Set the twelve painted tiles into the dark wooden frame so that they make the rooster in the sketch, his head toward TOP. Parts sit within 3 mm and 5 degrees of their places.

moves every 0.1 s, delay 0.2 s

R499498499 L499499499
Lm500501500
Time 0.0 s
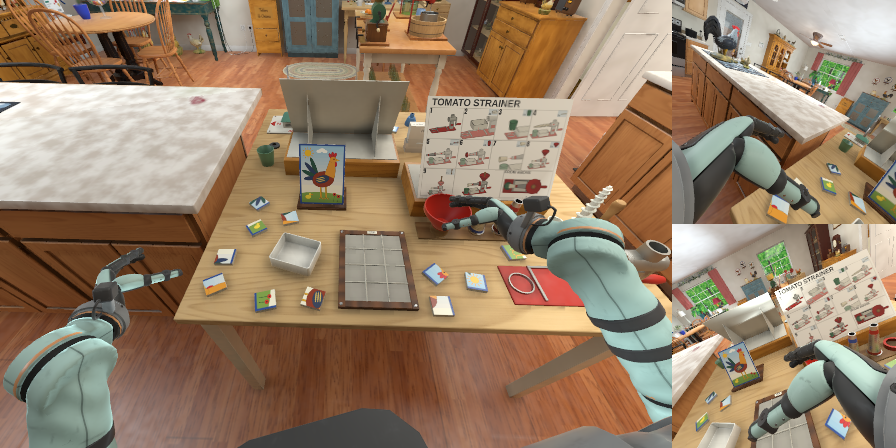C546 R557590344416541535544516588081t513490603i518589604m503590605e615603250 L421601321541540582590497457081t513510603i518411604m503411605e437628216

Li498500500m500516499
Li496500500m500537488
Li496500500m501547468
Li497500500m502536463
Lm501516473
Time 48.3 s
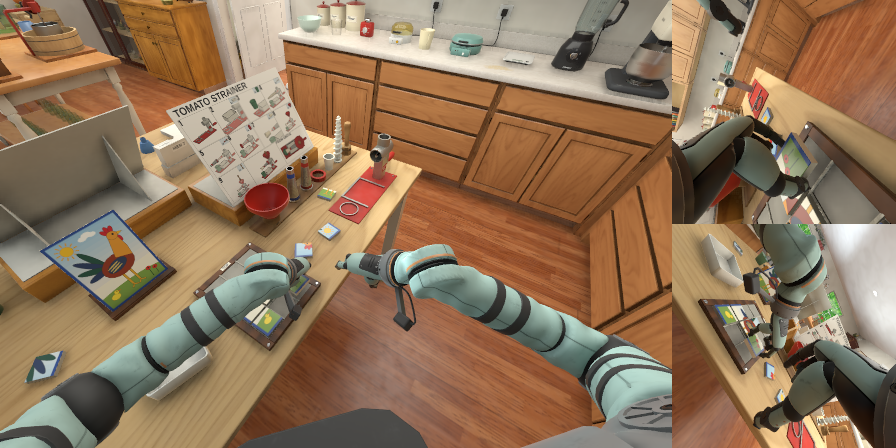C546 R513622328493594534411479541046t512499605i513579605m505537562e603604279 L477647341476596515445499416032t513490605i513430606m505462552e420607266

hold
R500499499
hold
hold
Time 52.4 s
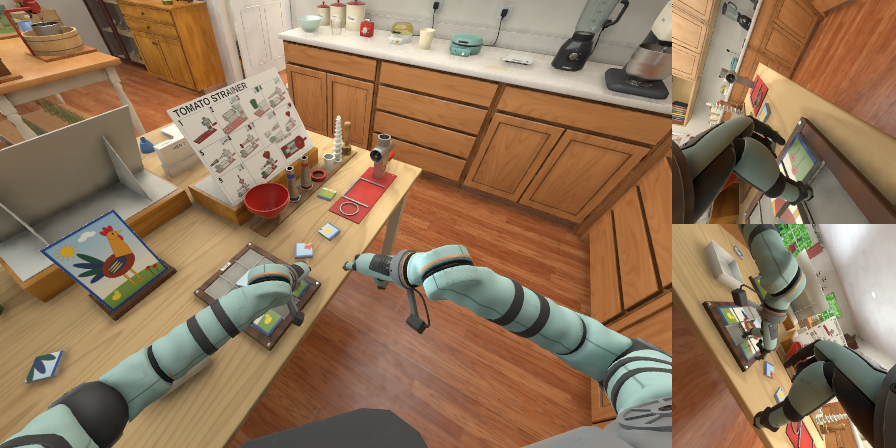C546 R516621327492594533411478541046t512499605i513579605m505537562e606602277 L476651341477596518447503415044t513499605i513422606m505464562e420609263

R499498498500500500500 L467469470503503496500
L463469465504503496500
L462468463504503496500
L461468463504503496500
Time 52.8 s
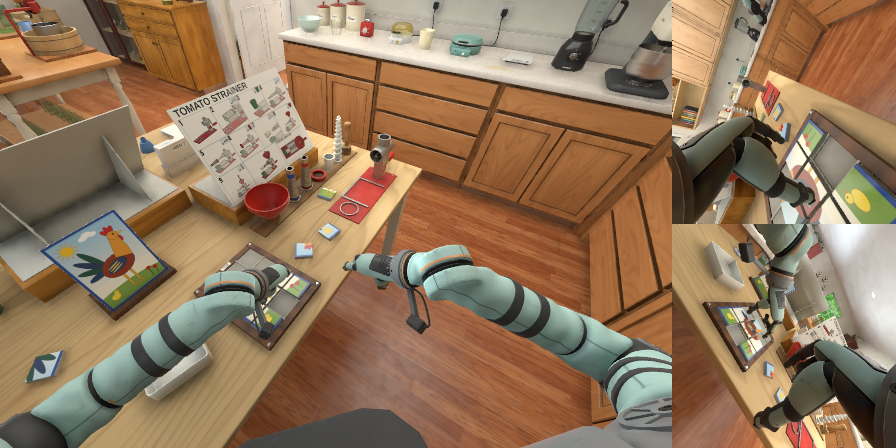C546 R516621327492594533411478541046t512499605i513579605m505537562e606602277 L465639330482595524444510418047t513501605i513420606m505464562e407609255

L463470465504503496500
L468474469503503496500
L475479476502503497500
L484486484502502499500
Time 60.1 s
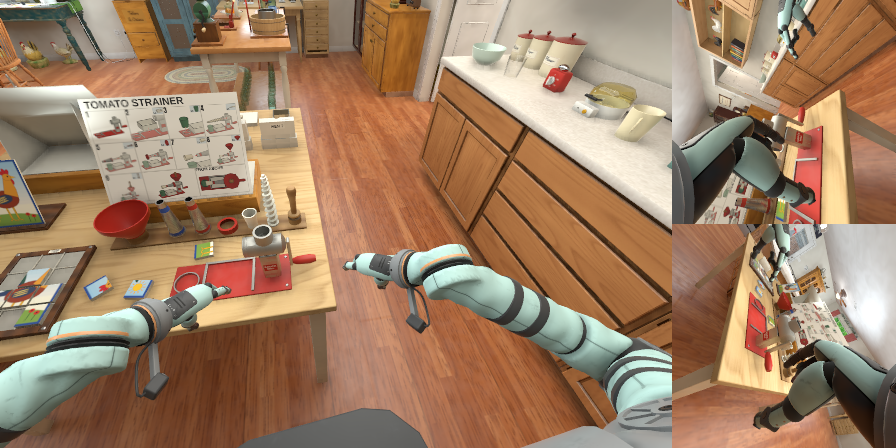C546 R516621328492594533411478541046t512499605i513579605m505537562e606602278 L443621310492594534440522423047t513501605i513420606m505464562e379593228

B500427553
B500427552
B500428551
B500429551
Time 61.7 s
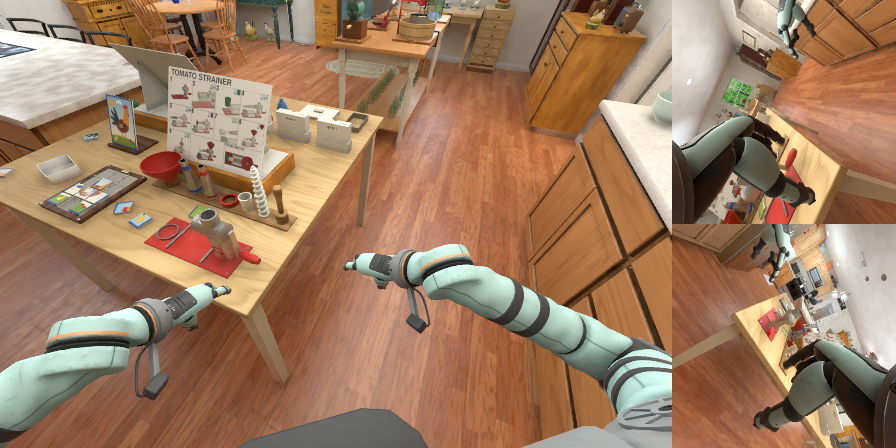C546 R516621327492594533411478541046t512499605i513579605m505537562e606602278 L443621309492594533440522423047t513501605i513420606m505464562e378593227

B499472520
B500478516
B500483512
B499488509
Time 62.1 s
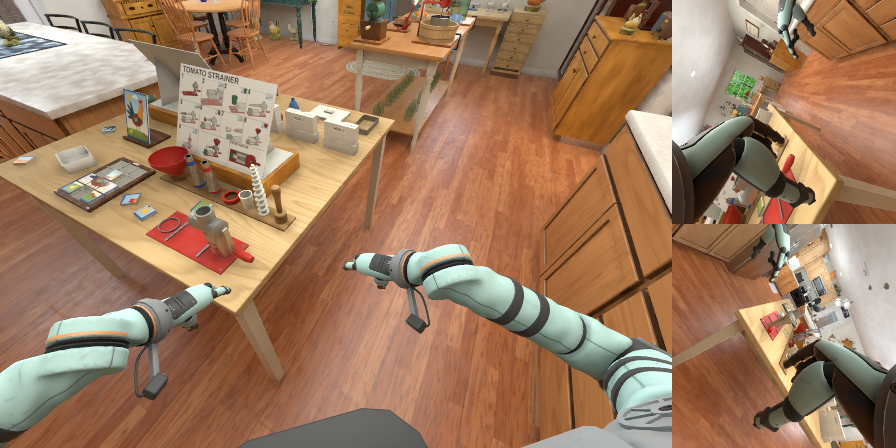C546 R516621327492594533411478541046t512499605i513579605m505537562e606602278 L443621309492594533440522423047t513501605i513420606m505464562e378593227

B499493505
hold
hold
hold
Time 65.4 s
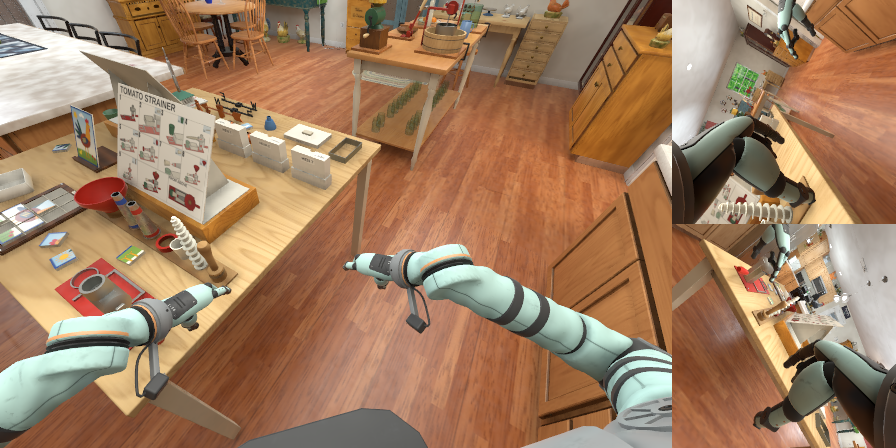C546 R516621327492594533411478541046t512499605i513579605m505537562e606602278 L443621309492594533440522423047t513501605i513420606m505464562e379593228

B545451502
B546450503
B548449503
B549448503
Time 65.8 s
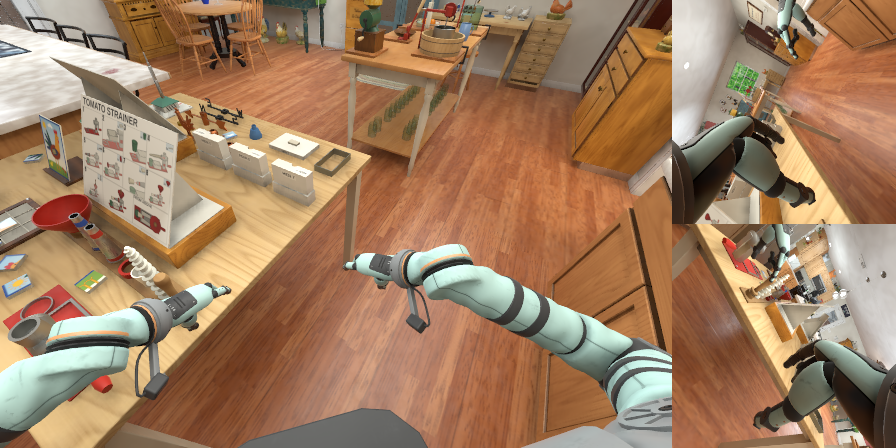C546 R516621327492594533411478541046t512499605i513579605m505537562e606602278 L443621310492594533440522423047t513501605i513420606m505464562e379593228

B549447503
B549446503
B550446503
B551446503
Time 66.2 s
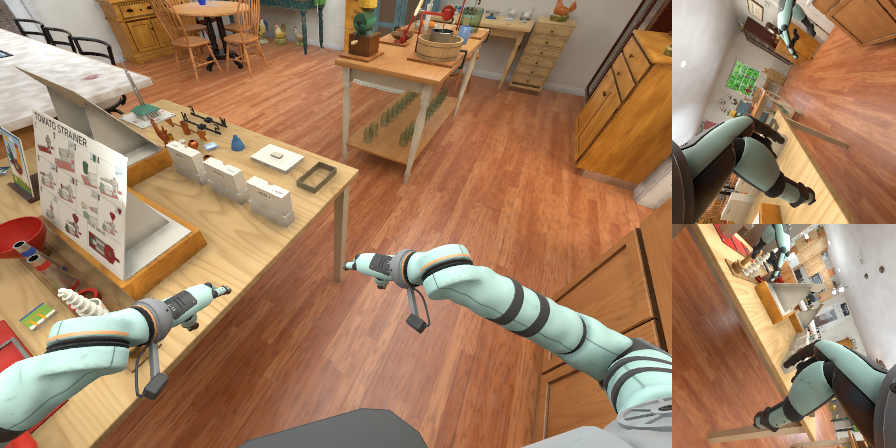C546 R516621327492594533411479541046t512499605i513579605m505537562e606602278 L443621309492594533440522423047t513501605i513420606m505464562e379593227

B551445503
B551444503
B552445503
B552445503
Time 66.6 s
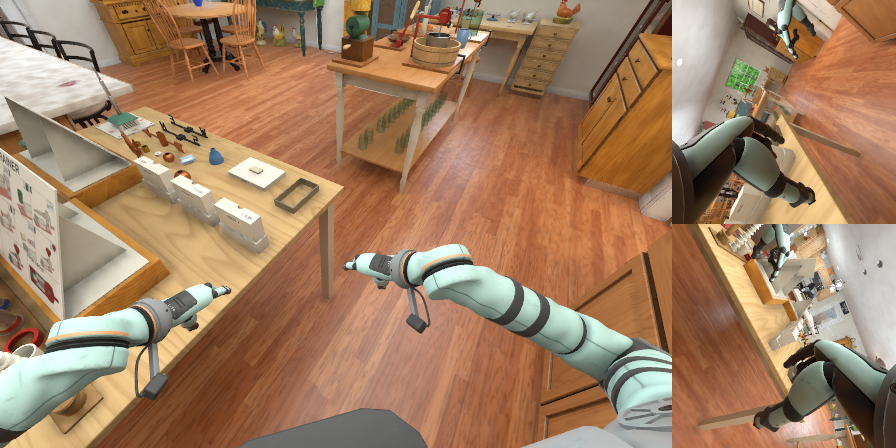C546 R516621327492594533411478541046t512499605i513579605m505537562e606602278 L443621309492594533440522423047t513501605i513420606m505464562e379593227

B551444503
B550445503
B551446503
B550446503
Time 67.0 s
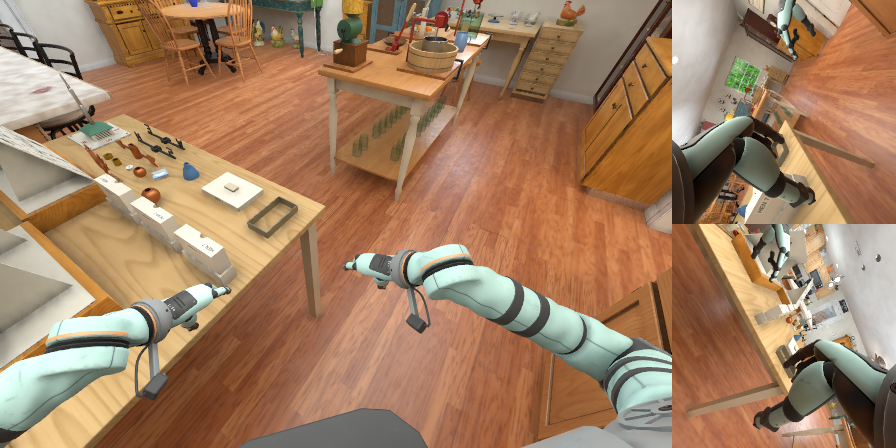C546 R516621327492594533411478541046t512499605i513579605m505537562e606602278 L443621309492594533440522423047t513501605i513420606m505464562e379593227

B549447503
B549447503
B548448503
B547449503
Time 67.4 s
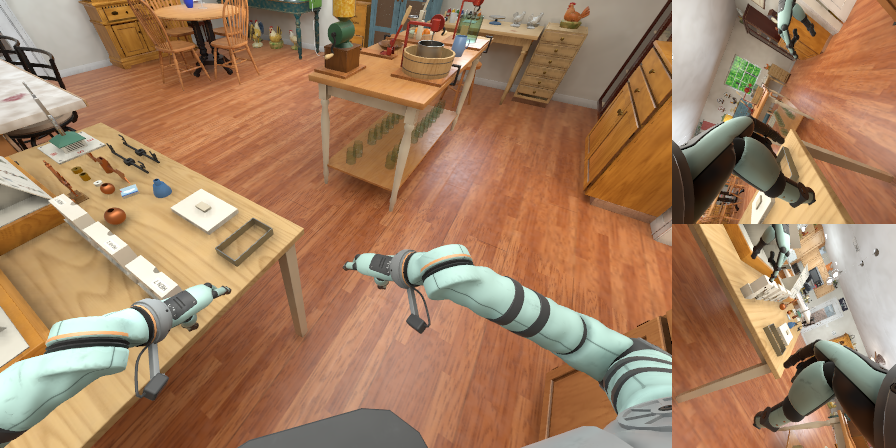C546 R516621327492594533411478541046t512499605i513579605m505537562e606602278 L443621309492594533440522423047t513501605i513420606m505464562e379593227

B546451502
B545452502
B544453503
B542454503
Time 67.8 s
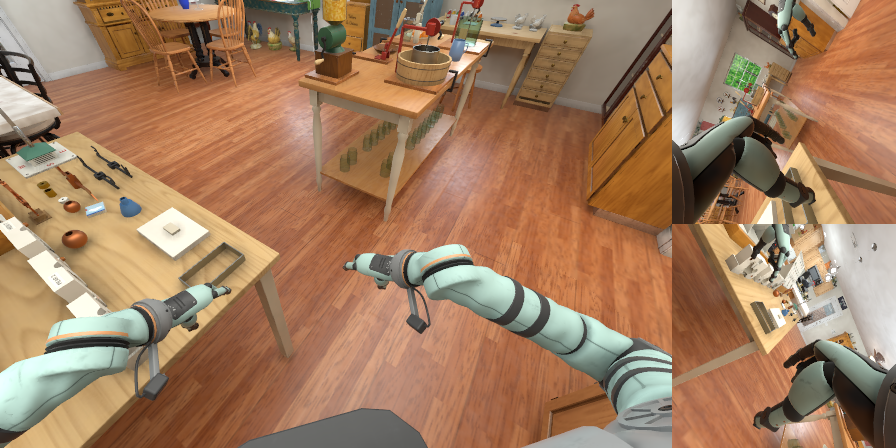C546 R516621327492594533411478541046t512499605i513579605m505537562e606602277 L443621309492594533440522423047t513501605i513420606m505464562e378593227

B540456502
B539458502
B538460502
B536461502
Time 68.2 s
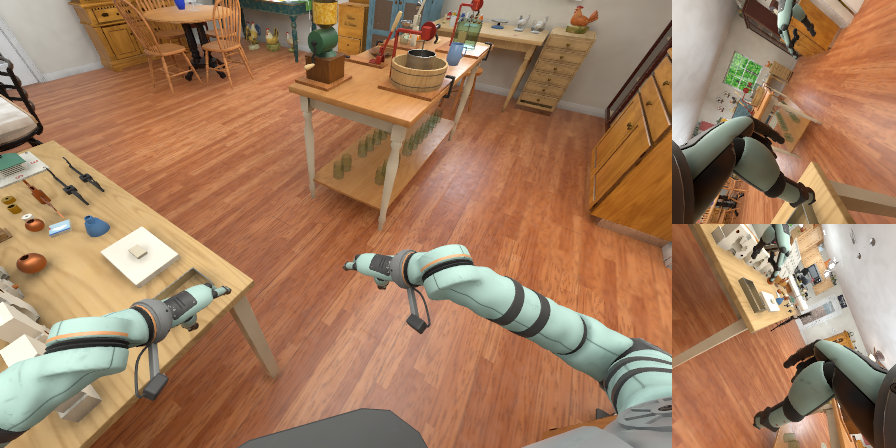C546 R516621327492594533411478541046t512499605i513579605m505537562e606602277 L443621309492594533440522423047t513501605i513420606m505464562e379593227

B534463502
B532465502
B531467502
B529469502
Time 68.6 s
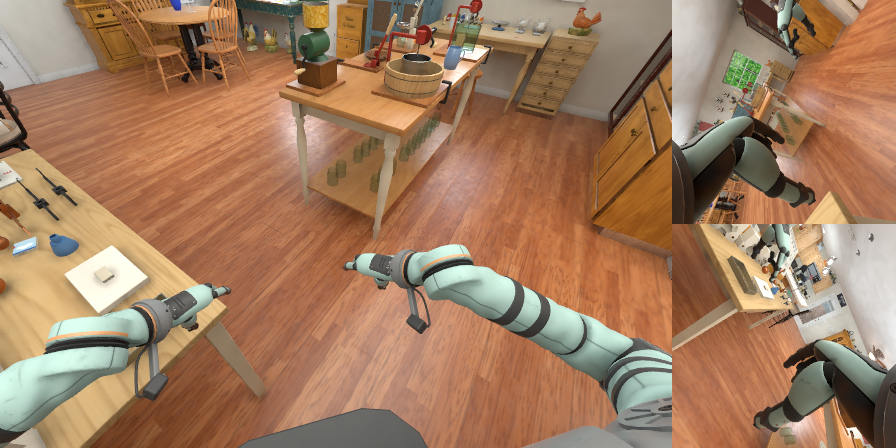C546 R516621327492594533411478541046t512499605i513579605m505537562e606602277 L443621309492594533440522423047t513501605i513420606m505464562e379593227

B526472502
B524474501
B522476501
B520479501
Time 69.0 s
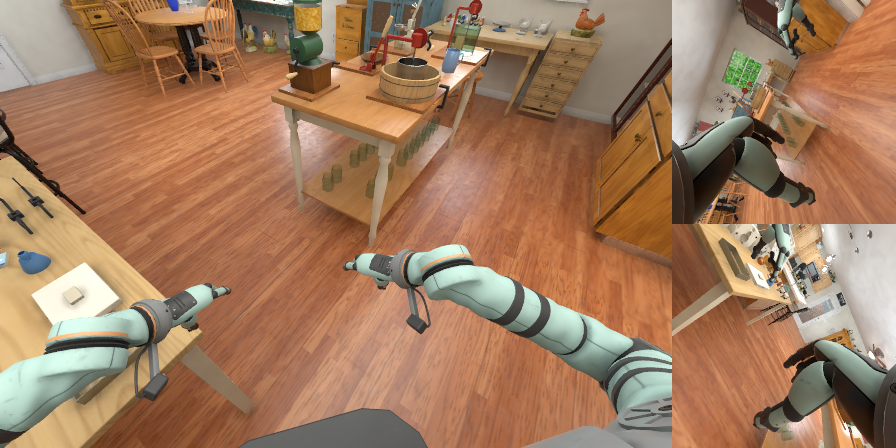C546 R516621327492594533411478541046t512499605i513579605m505537562e606602277 L443621309492594533440522423047t513501605i513420606m505464562e378593227

B517481501
B515484501
B513486501
B510489501
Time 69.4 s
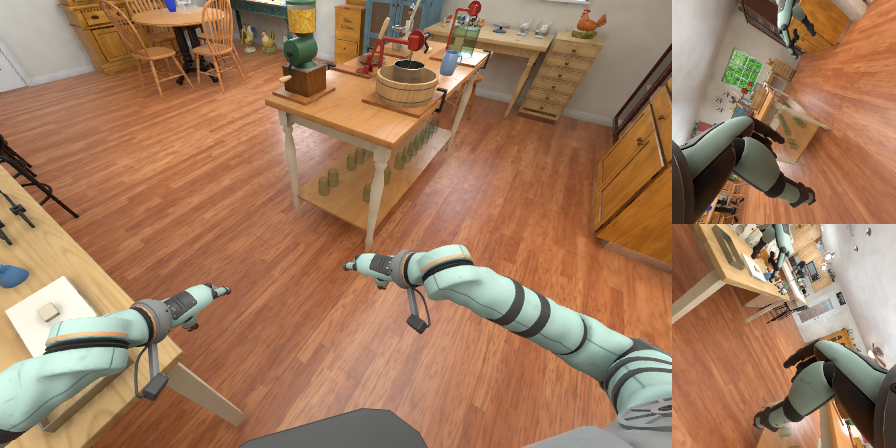C546 R516621327492594533411478541046t512499605i513579605m505537562e606602277 L443621309492594533440522423047t513501605i513420606m505464562e378593227

B508491501
B506494500
B503497500
hold
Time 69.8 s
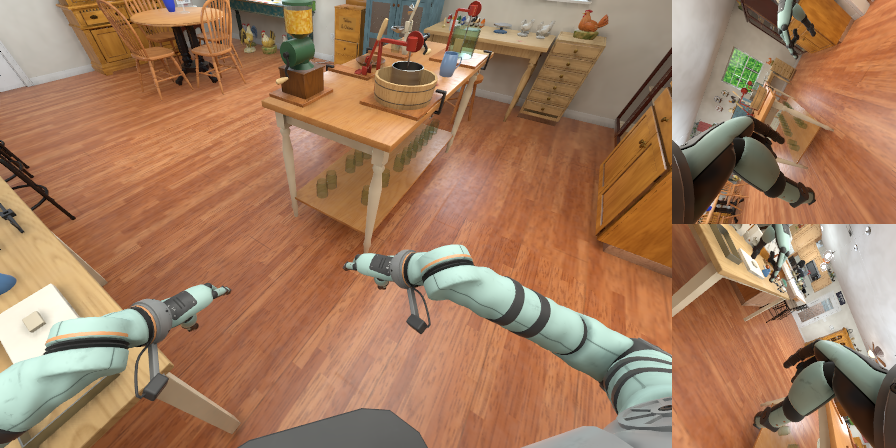C546 R516621327492594533411478541046t512499605i513579605m505537562e606602277 L443621309492594533440522423047t513501605i513420606m505464562e378593227

hold
hold
hold
hold
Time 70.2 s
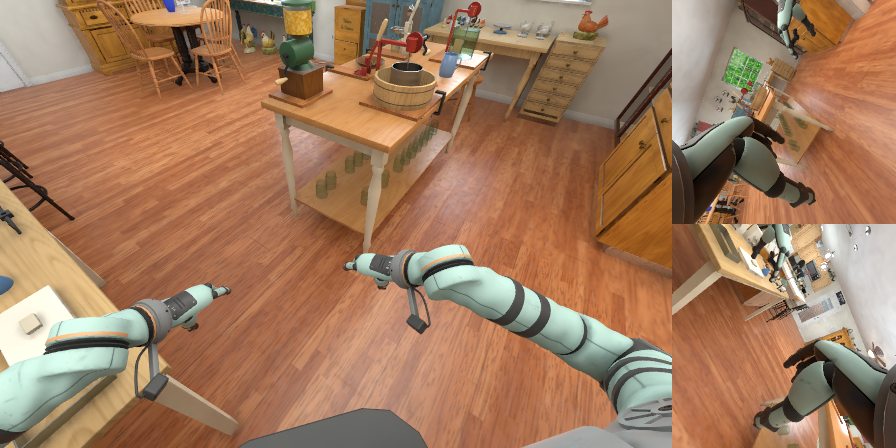C546 R516621327492594533411478541046t512499605i513579605m505537562e606602278 L443621309492594533440522423047t513501605i513420606m505464562e379593227

hold
B502499502
B506497506
B512494511
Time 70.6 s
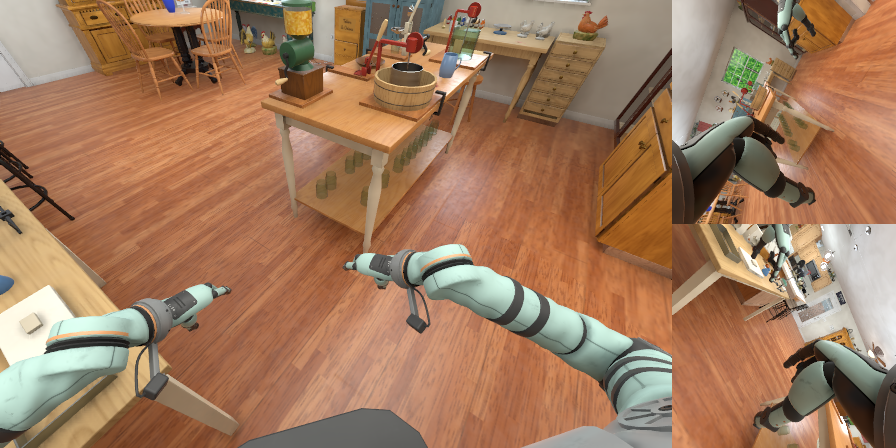C546 R516621327492594533411478541046t512499605i513579605m505537562e606602278 L443621309492594533440522423047t513501605i513420606m505464562e379593227

B518492515
B523490520
B528487525
B533485530
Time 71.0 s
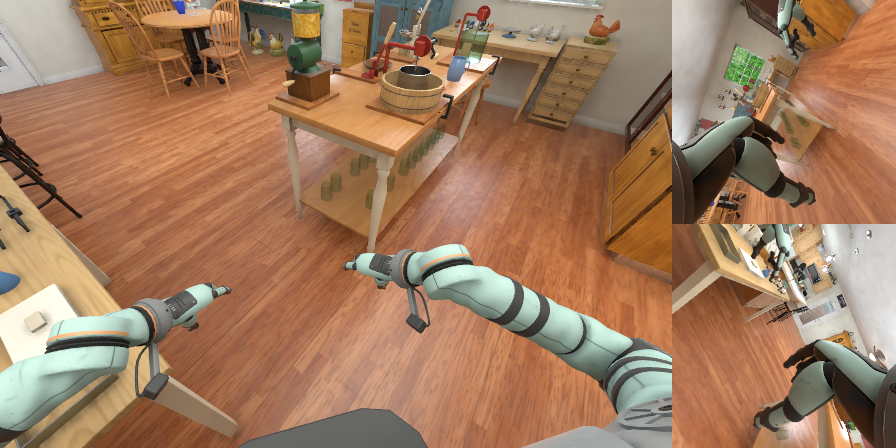C546 R516620328492594534411478540046t512499605i513579605m505537562e606602279 L443621310492594534440523424047t513501605i513420606m505464562e379593229

B538483534
B542481538
B547479541
B551478545
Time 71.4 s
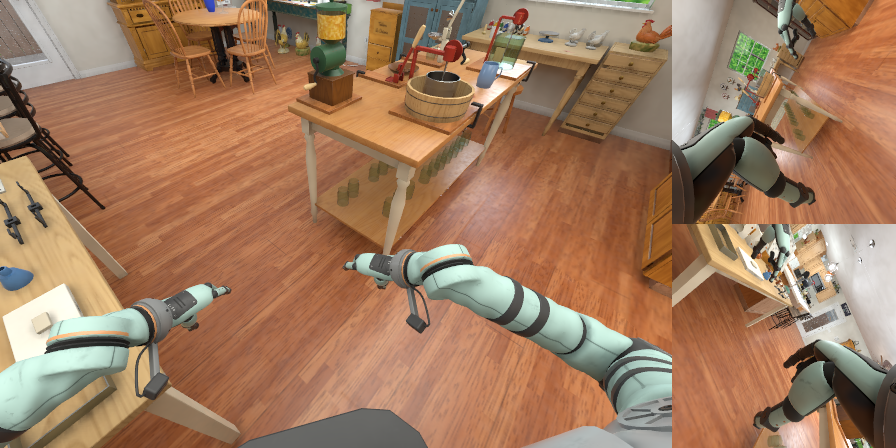C546 R516621328492594533411478541046t512499605i513579605m505537562e606602279 L443621310492594534440523423047t513501605i513420606m505464562e379593228

B554477548
B557476550
B560475553
B562474555
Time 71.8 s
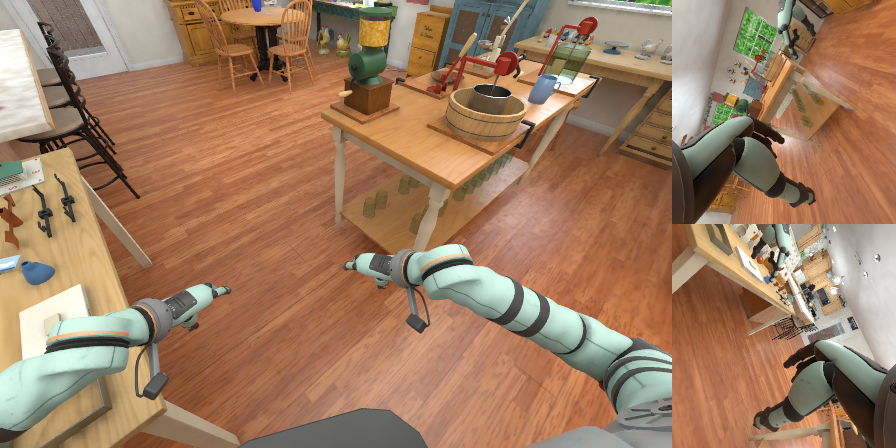C546 R516621328492594533411478541046t512499605i513579605m505537562e606602278 L443621310492594533440522423047t513501605i513420606m505464562e378593228

B564473557
B566472558
B567472559
B567472559
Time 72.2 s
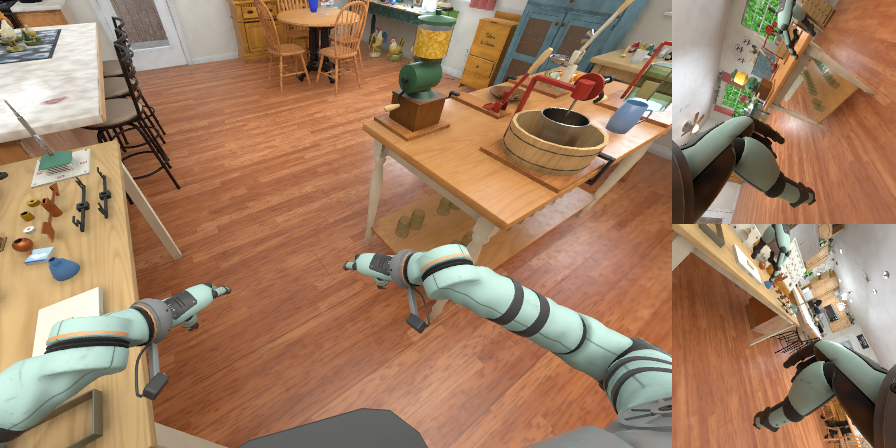C546 R516621328492594533411478541046t512499605i513579605m505537562e606602278 L443621310492594534440522423047t513501605i513420606m505464562e378593228

B567472559
B567472559
B565473558
B564473557
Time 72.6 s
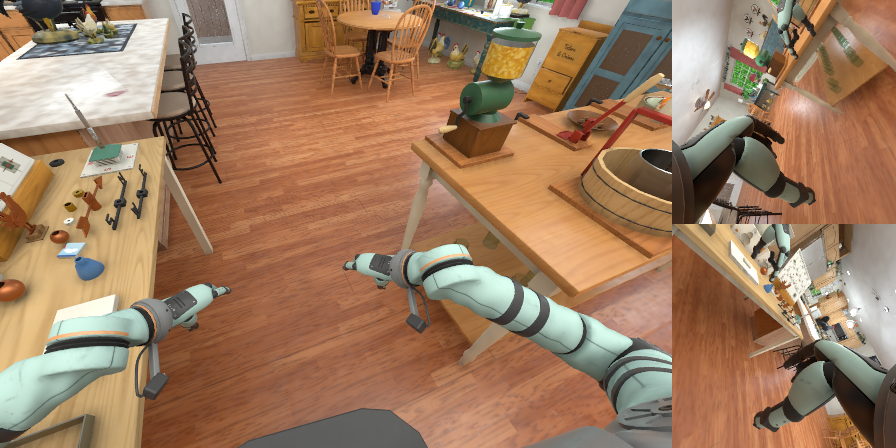C546 R516621327492594533411478541046t512499605i513579605m505537562e606602278 L443621309492594533440522423047t513501605i513420606m505464562e378593227

B562474554
B560475552
B557476551
B553477548
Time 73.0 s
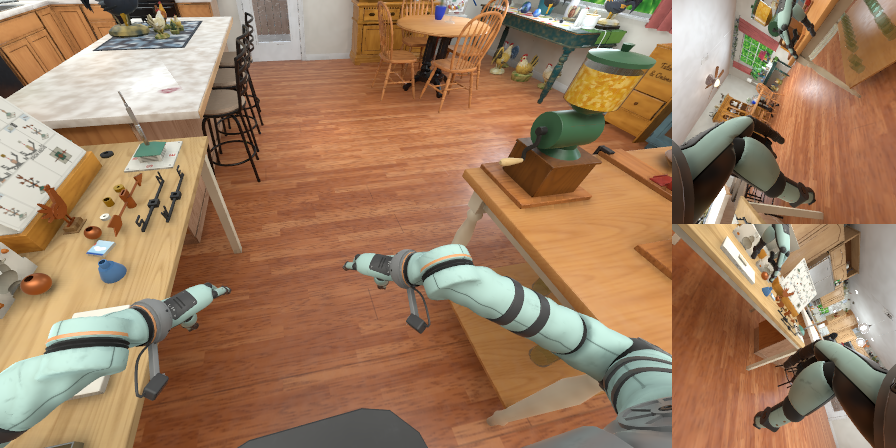C546 R516621327492594533411478541046t512499605i513579605m505537562e606602277 L443621309492594533440522423047t513501605i513420606m505464562e378593227

B550478544
B546480541
B542482537
B537483533
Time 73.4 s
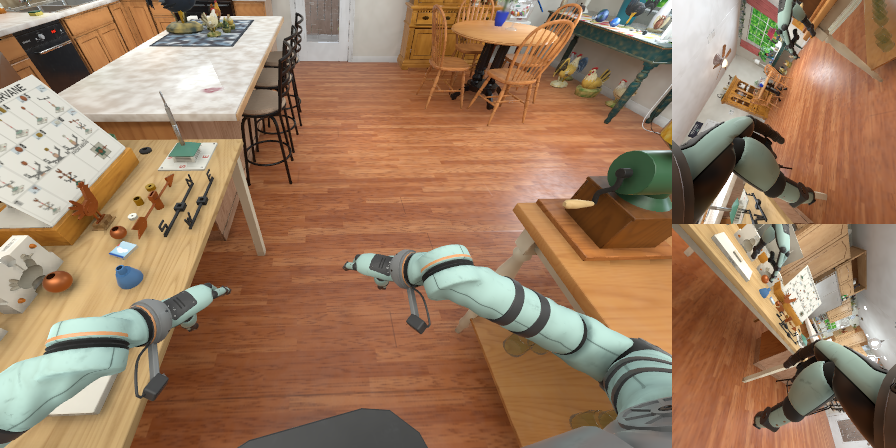C546 R516621327492594533411478541046t512499605i513579605m505537562e606602277 L443621309492594533440522423047t513501605i513420606m505464562e378593227

B533485529
B528488525
B522490520
B517492515
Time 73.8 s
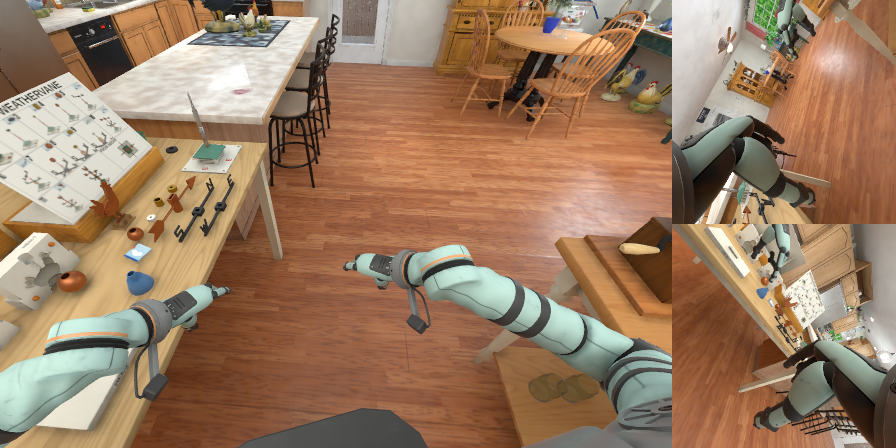C546 R516621327492594533411478541046t512499605i513579605m505537562e606602277 L443621309492594533440522423047t513501605i513420606m505464562e378593226

B512494510
B506497505
hold
hold
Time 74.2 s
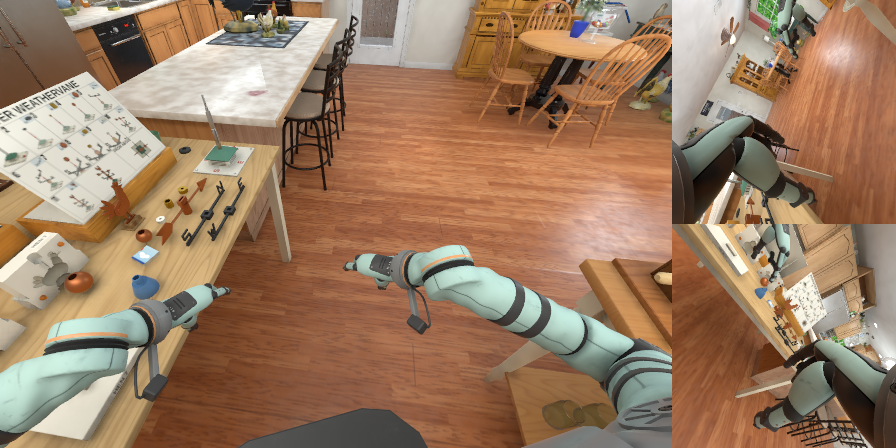C546 R516621327492594533411478541046t512499605i513579605m505537562e606602277 L443621309492594533440522423047t513501605i513420606m505464562e379593226

B501500501
B507501509
B519504522
B533507538
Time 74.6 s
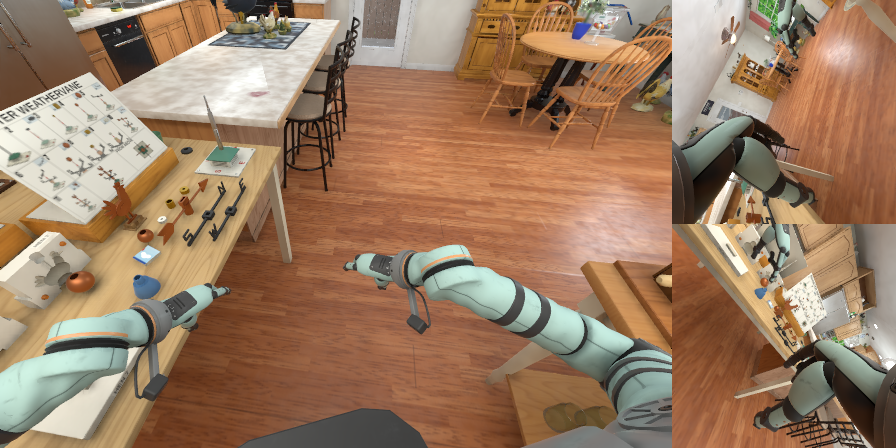C546 R516620327492594533411478541046t512499605i513579605m505537562e606602278 L443620309492594534440523423047t513501605i513420606m505464562e379593228

B544510551
B552512561
B557513567
B558514569
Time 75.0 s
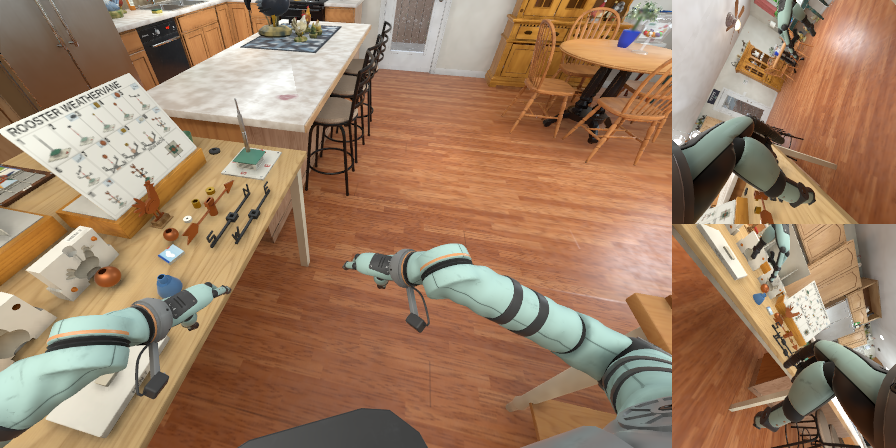C546 R516621328492594534411478540046t512499605i513579605m505537562e605602280 L442620310492594534440522423047t513501605i513420606m505464562e377593229

B556513567
B551511560
B542509549
B531507536
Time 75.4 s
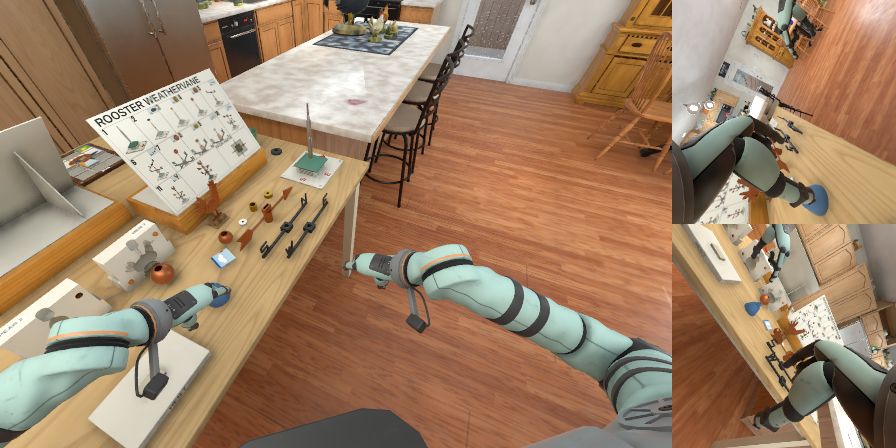C546 R516621327492594533411479541046t512499605i513579605m505537562e606602277 L443621309492594533440522423047t513501605i513420606m505464562e379593226

B518504521
hold
hold
hold
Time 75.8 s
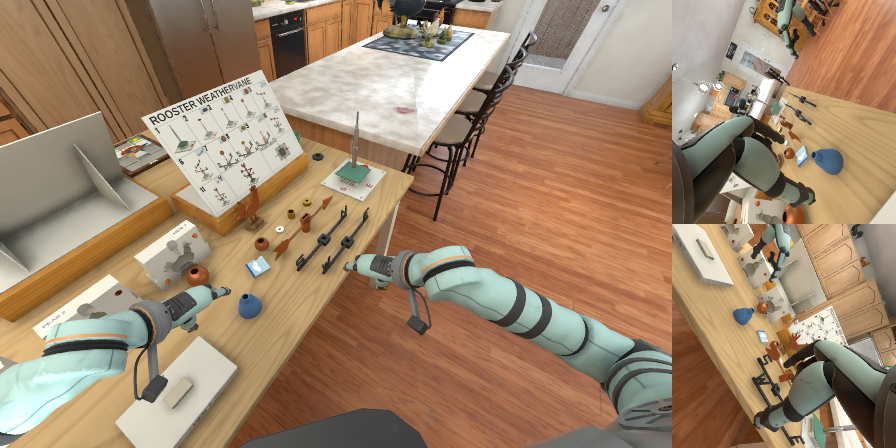C547 R517621326493594533411479541046t512499605i513579605m505537562e608602275 L443621308493594533440522423047t513501605i513420606m505464562e380593224

hold
hold
hold
hold
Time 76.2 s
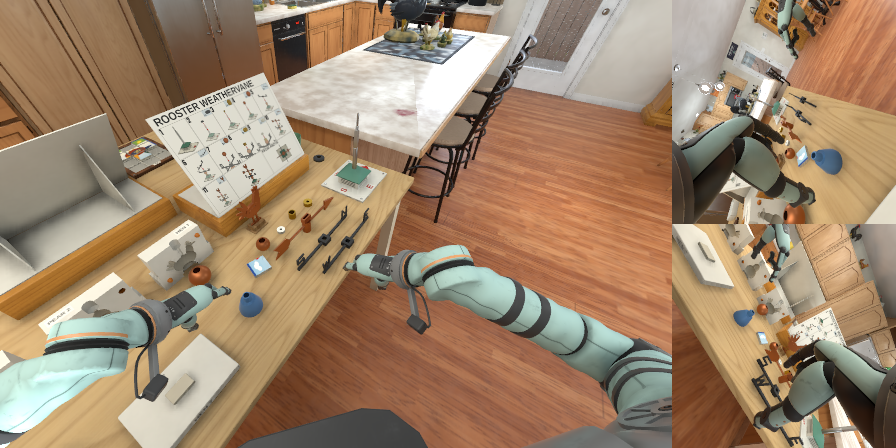C546 R516620328492594533411478540046t512499605i513579605m505537562e606602279 L443620310492594534440523424047t513501605i513420606m505464562e378593228

hold
hold
hold
L501499505499496498500
